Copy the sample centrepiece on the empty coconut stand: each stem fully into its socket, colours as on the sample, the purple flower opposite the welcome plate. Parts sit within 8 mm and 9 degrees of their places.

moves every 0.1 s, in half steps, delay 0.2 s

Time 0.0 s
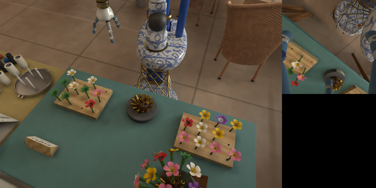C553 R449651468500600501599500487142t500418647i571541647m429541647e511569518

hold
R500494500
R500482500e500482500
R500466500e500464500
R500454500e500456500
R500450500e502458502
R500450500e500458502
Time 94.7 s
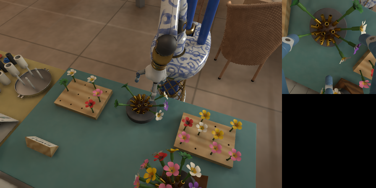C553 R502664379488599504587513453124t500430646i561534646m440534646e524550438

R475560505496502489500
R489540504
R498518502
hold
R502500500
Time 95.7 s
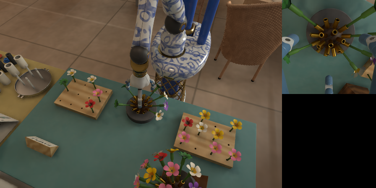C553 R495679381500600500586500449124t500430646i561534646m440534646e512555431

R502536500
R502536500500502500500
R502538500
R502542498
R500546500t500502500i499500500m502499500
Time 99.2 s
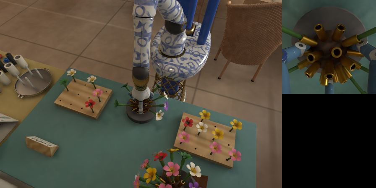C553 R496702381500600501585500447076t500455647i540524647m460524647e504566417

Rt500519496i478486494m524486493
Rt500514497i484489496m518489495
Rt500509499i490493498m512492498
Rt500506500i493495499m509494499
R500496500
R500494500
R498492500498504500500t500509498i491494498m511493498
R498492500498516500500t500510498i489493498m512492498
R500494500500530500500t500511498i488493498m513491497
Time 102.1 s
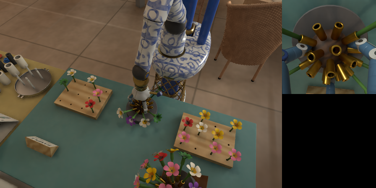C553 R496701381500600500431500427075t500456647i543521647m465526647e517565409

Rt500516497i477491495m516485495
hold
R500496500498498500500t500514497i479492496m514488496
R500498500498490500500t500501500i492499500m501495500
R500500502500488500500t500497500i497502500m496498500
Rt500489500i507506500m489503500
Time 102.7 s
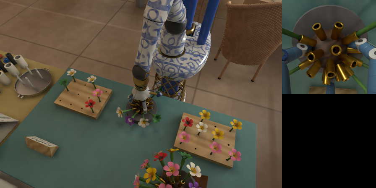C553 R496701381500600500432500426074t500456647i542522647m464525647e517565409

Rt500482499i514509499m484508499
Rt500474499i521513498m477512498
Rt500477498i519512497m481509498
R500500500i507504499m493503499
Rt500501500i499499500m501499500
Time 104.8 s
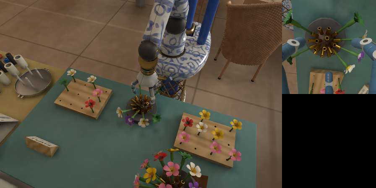C553 R506667372499600499435499424091t500444647i545526646m455526646e533551430

R588478431500504498500t500509500i496497500m504497500
R588486433500504500500t500510500i497498500m504497500
R588492431498504500500t500501500m502499500
R588498431498504498500t500503500i492496499m508496499
R588502431498504498500t500502500i499499500m501500500
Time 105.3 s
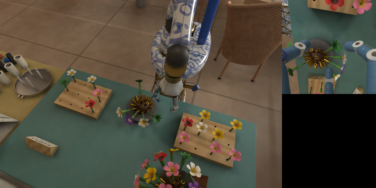C553 R529661354499600501431500427068t500455647i535520647m465520647e539554422

R588508431498504500500t500505500
R588512433498504500500t500505500
R586520433498504498500t500503499i496498499m504498499
R584526433498504498500t500502500i501501500m499500500
R582536434498504500500i501501500m499500500
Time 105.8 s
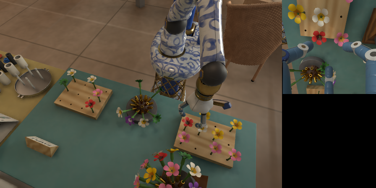C553 R553662336500600500428500430062t500460647i533519646m467519647e548564407

R579544440
R567558448498502500500
R551566457
R530558473498502498500
R512540488
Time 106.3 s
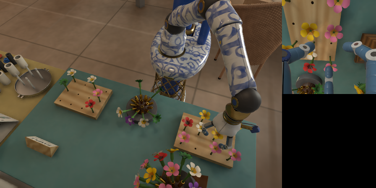C553 R574675320499600501426500432062t500461647i534519646m467519646e558581392

R500520498
R500506500498500500500
hold
hold
R494512501
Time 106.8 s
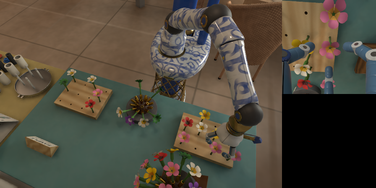C553 R577682317500600500426500433062t500461647i534519646m466519646e559585390

R491526502
R494538501
R498540500t500503500i498499500m502499500
R498536500t500508500i493496500m507496500
R500532500t500512500i490494500m510494500
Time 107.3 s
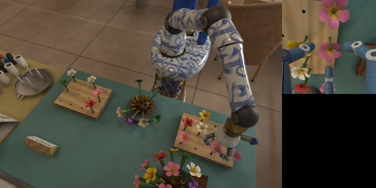C553 R575688318500600500426500433062t500461647i534519646m466519646e559588388

R500524500t500512500i490494500m510494500
R500516500t500512500i490494500m510494500
R500510500t500512500i490494500m510494500
R500506500t500512500i490494500m510494500
Rt500505500i491495500m509495500
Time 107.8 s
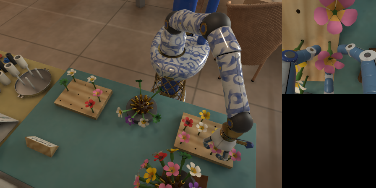C553 R575695318500600500426500433031t500478647i521512646m479512647e559591386

Rt500505500i495498500m505498500
Rt500501499i499500499m501500499
Rt500505498i494497497m506497497
Rt500508496i489494494m511494494
Rt500510495i487493493m513493493
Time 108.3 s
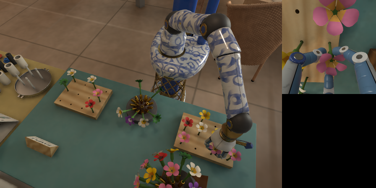C553 R575696318500600500426500433014t500487646i514508647m486508647e560591386

Rt500508496m511494494
R500500502m510496495
Rt500505498
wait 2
R500486502
R500470502
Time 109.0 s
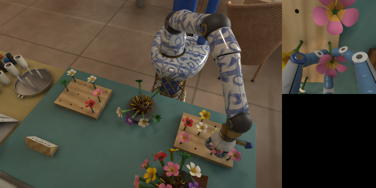C553 R575696318500600500426500433008t500490645i513507645m489506645e560591386

R500444502
R495422503
R482408509504496501500
R463408513508492501500i488495494m510498496
R443416520512488500500
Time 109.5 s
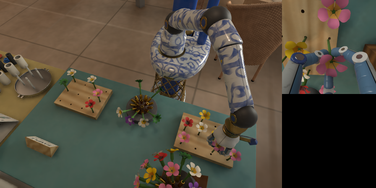C553 R575682318500600500426500433008t500490645i513506645m489505645e558582391

R428428527514484501500
R416442533516482501500
R412454534518480501500
R408466535520480500500
R405474537520480500500
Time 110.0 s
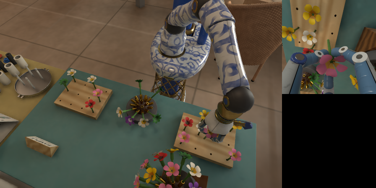C553 R557662325499599510436508424008t500491645i512506645m489506645e547574396

R403480541520480500500
R402486542521480498500
R404492543521480498500
R404498545519480497500t500504498i488496494m511498495
R406506547519480496500
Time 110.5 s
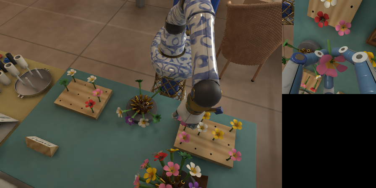C553 R532656336498596527451523416008t500491645i512506645m489506645e537572397

R406514547519482496500
R409524550519482496500
R417534553517484495500
R431544552515486497500
R446552549511490498500
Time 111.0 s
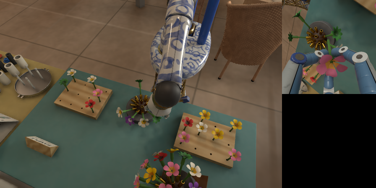C553 R508660350497590542468539414008t500491645i512507645m489506645e526573397

R467546536506494499500
R485532524
R496516511
hold
hold
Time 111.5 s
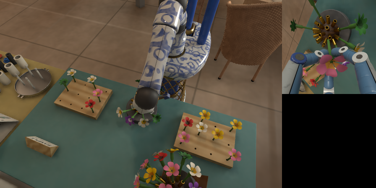C553 R497670360495587548474546415008t500491645i512507645m489506645e522574397

hold
R504502503496498501500
R505506505489498502500t501503499i487496494m511499496
R505506507487498502500
R502506509487498502500
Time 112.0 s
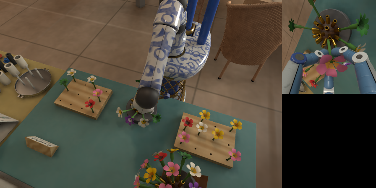C553 R498672360494589545474542413008t500491645i512507645m489506645e523573399

R499508508m511499495
R499512508
R497514506
R495514505
R493514507
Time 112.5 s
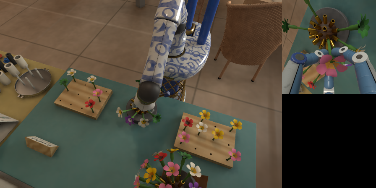C553 R498674362493591540475537411008t500490645i512507645m489506645e524570401

R495514507
R498518510i487496493
R502522513
R502520513
R500516510t501503499
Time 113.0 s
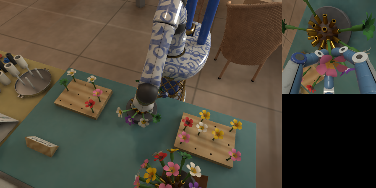C553 R497679365493591540475538411008t500491645i512507645m489506645e523571400

R499510506t501502499
Rt501502499
Rt501502499
Rt501502499m511500496
R500504502i490497496m508499497
R499506494t500501500i496499499m503500499
R500508488t500499500i501500500m499500500
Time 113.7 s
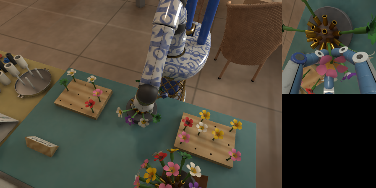C553 R497681366493591540475537411008t500491645i512507645m489506645e523571400

R500508488t500499500i501501500m499501500
R501504494t500498500i501501500m499501500
Rt500499500i502502500m498502500
Rt500493499i505504500m495504500
Rt500485500i511507501m489507501
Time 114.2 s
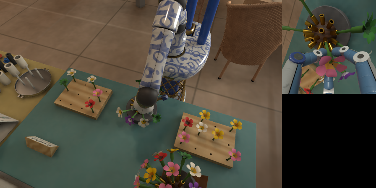C553 R497682364493591540475537411013t500487646i514507645m487507645e522573399

Rt500477500i515509502m485509502
Ri515509501m485509501
Rt500490501i509506501m490506501
Ri504503500
hold
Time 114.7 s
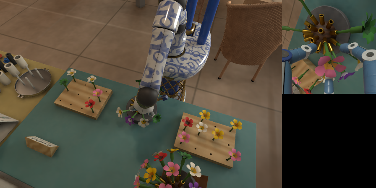C553 R497682364493591540475537411055t500463646i531518647m470517646e522573398

hold
R501484494t500498500i502501500m498501500
R503464484
R505436472m498501500
R511416461498500500500
R525410454494498497500
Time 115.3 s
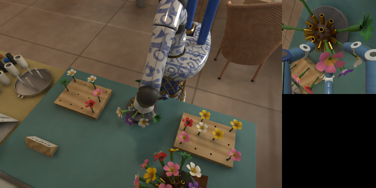C553 R497677362493591540475537411061t500461647i533519647m467519647e523571400

R540418449493494495500
R557434446487490493500
R574456445483488493500
R585478449479486492500
R589498450477484492500
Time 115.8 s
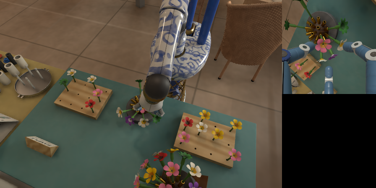C553 R508657348495595532481530407062t500461647i533520647m466519647e528568403

R588520456475484491500
R585538459475484491500
R580556464477486494500
R571570471478488496500
R553582478482490497500
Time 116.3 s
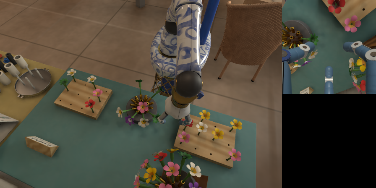C553 R531661335498599511496511401062t500461647i533520647m466519647e534567403

R536584484489492496500
R520566494493496497500
R506544499496498499500
R500522500
hold
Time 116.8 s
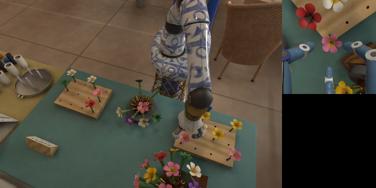C553 R542680330500600501503501400062t500461647i533520647m466519647e537572397

R500500500
hold
R500502500
R504514501
R506526501
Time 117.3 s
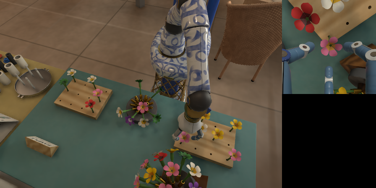C553 R542682330500600500504500400062t500461647i533520647m466519647e537572397

R504536501
R502540500t500503500i498498500m503499500
R500538500t500508500i493496500m508496500
R500530498t500512500i490494500m511494500
R500522500t500512500i490494500m511494500
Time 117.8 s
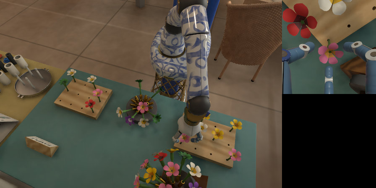C553 R543690330500600500504500400059t500462647i533519647m467519647e537576393

R500516500t500512500i489494500m511494500
R500512500t500512500i489494500m511494500
Rt500512500i489494500m511493500
R498502502t500502499i497498499m503498499
Rt500506497i492495496m508495496
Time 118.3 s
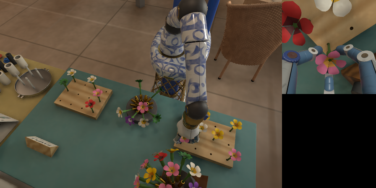C553 R543695330500600500504500400023t500481647i517510647m483510647e538579391

R500500500t500508496i489494494m511494494
Rt500510496i488493494m512493494
Ri490495495m511494494
Rt500505498
hold
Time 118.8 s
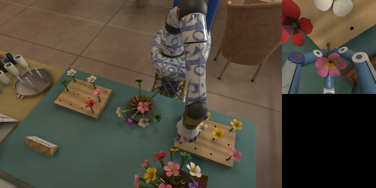C553 R543696330500600500504500400009t500489644i511506645m489506645e538579391

Rm511494494
R500498502
R500488502
R500472502
R500446502
R498424502
R487410506502502498500t500504498i490497495m511495494
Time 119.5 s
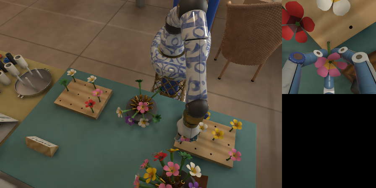C553 R543690330500600500504500400008t500489644i511506645m489506645e537575394

R474406509505506495500
R459410515505510493500
R446416518507512493500
R433424522510514492500
R426432525510516490500
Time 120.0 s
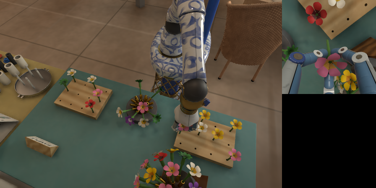C553 R535666333504600503497503400008t500489644i511506645m489506645e533565404

R419442527510518490500
R417448531512520490500
R414456533514520488500i489498495m512496494
R412464534514520488500
R410474536514520488500
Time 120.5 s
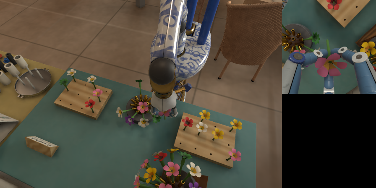C553 R514650341515598510481513403008t500489644i511506645m489506645e523563410

R411484538516522489500
R411496540518522489500
R413506542518522489500
R416520545518520491500
R424536549518520491500
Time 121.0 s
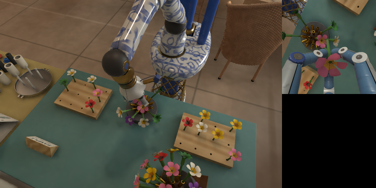C553 R491647352529594520465530411008t500489644i511506645m489506645e511568409

R440554550516518493500
R454570548515516495500
R479578545511510496500
R497578536507506497500
R507558526504504499500
